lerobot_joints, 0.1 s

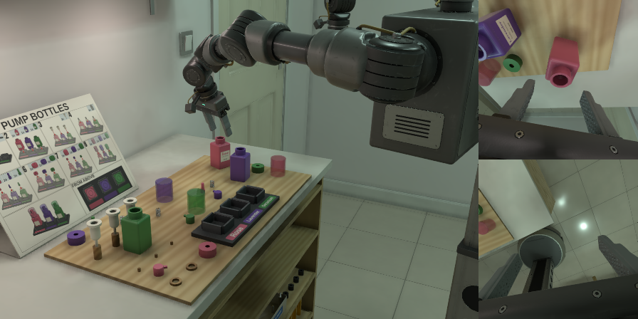R joints 130 39 -122 111 -75 27 156, 489 -311 298, 0 0 -100, 0 -100 0, 110. L joints 96 -6 -138 38 -34 54 64, 690 19 133, -6 -37 -93, 99 -16 0, 66. Torso joints 803. Base. Camera -285 1118 595, 59 -72 -36, -77 -63 0
{"right_j1.pos": 130.3, "right_j2.pos": 39.5, "right_j3.pos": -122.0, "right_j4.pos": 110.8, "right_j5.pos": -75.2, "right_j6.pos": 26.6, "right_j7.pos": 156.1, "right_grip.pos": 100, "left_j1.pos": 96.1, "left_j2.pos": -6.4, "left_j3.pos": -138.2, "left_j4.pos": 37.8, "left_j5.pos": -33.6, "left_j6.pos": 54.3, "left_j7.pos": 63.9, "left_grip.pos": 60, "t1.pos": 803.0, "forward.pos": 0.0, "left.pos": 0.0, "turn_left.pos": 0.0}

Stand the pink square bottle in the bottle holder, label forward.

{"right_j1.pos": 130.3, "right_j2.pos": 39.4, "right_j3.pos": -122.0, "right_j4.pos": 110.7, "right_j5.pos": -75.2, "right_j6.pos": 26.6, "right_j7.pos": 156.1, "right_grip.pos": 100, "left_j1.pos": 94.9, "left_j2.pos": -7.0, "left_j3.pos": -139.3, "left_j4.pos": 35.8, "left_j5.pos": -32.7, "left_j6.pos": 55.4, "left_j7.pos": 63.5, "left_grip.pos": 60, "t1.pos": 802.9, "forward.pos": 0.0, "left.pos": 0.0, "turn_left.pos": 0.0}
